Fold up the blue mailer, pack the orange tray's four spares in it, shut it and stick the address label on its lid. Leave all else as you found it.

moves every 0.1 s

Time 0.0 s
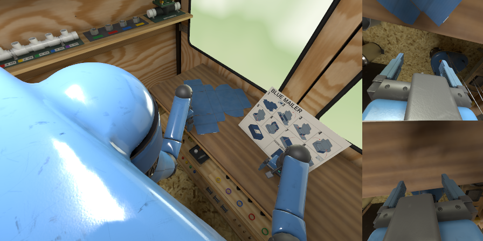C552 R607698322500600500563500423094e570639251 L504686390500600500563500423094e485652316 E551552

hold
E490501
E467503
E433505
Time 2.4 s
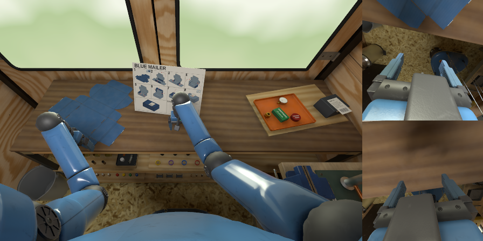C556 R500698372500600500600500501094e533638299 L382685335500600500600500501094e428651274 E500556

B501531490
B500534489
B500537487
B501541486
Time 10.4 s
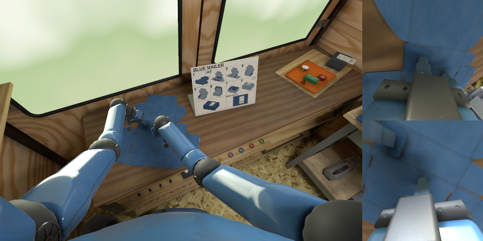C556 R469716374483594530587500550000e523638294 L445714391538591514592463492000e436633309 E500556

hold
hold
L500484500500500502500
L501466498500500504500
L500461492500504506500
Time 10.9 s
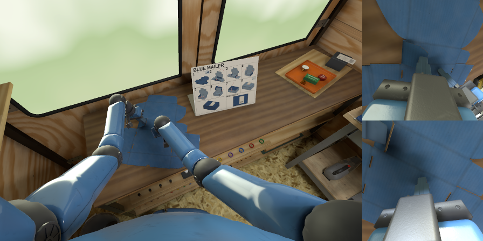C556 R469716374483594530587500550000e523638294 L446707390535592514594466492000e438637304 E500556

L493467474499514509500
L486476458498524511500
L482486447498531512500
L485494443499535511500
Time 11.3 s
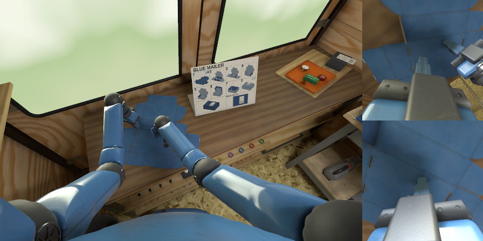C556 R469716374483594530587500550000e523638294 L441695373523597504590480462000e440645292 E500556

L495502442501537508500
L504507442503539505500
L509510442504540503500
L511511443505541503500
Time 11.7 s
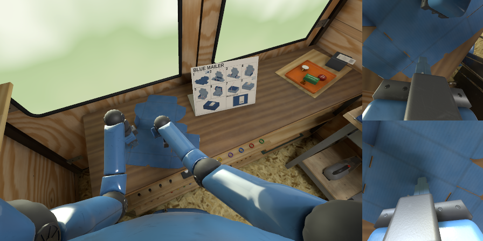C556 R469716374483594530587500550000e523638294 L443698344514599499550492414000e444654270 E500556

L511514444504541506500
L510519448503539508500
L508524456502533508500
L506528468502525506500
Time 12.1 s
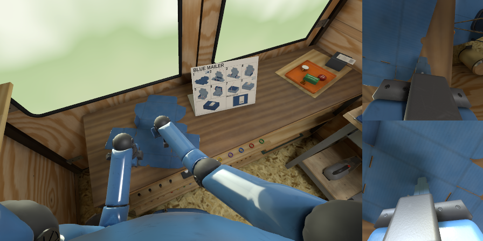C556 R469716374483594530587500550000e523638294 L447706322502600500498500400000e447657246 E500556

L503529484501513503500
L500525496500504501500
L499514501
hold
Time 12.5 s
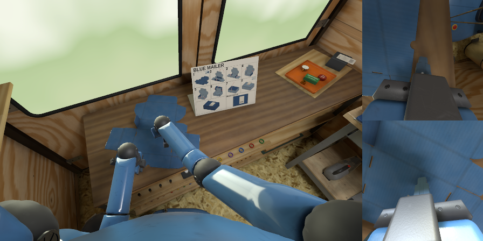C556 R469716374483594530587500550000e523638294 L448715319500600500491500400000e447656240 E500556

L500501502
hold
L500503503
L500508506
L501512509
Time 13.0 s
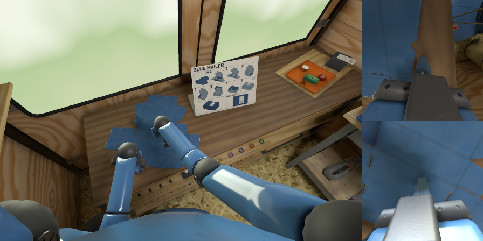C556 R469716374483594530587500550000e523638294 L448716321500600500491500400000e447656241 E500556

L501508511
L500503510
L500501508
L500499504
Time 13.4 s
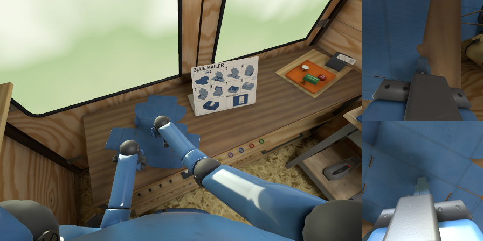C556 R469716374483594530587500550000e523638294 L448718324500600500491500400000e447656245 E500556

L500497504
L500494505
L500491506
L500489508
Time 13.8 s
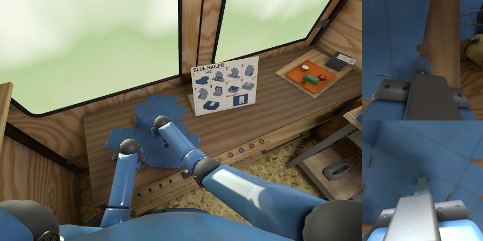C556 R469716374483594530587500550000e523638294 L448716324500600499491499400000e447656245 E500556

L501486509
R501510498499500500500 L501482512501500499500
R501510497 L501480515501500496500
L501480519501500493500
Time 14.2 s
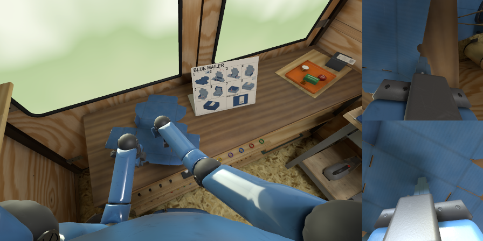C556 R470716375483594531587499550000e524638295 L449709327502600499491499400000e448657249 E500556

L502481524500500491500
L502484528500500490500
L502492533501500489500
L502501536501500489500
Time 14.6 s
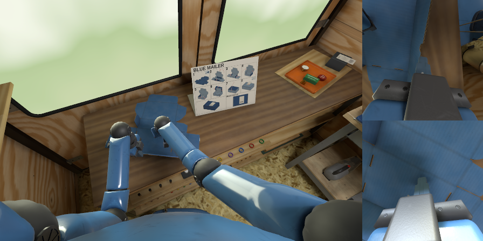C556 R469716375483593531587499550000e523638295 L449701337516599498491499400000e446656260 E500556

L501510536500500490500
L501513534499499491500
L501516529500499493500
L500517521500500495500
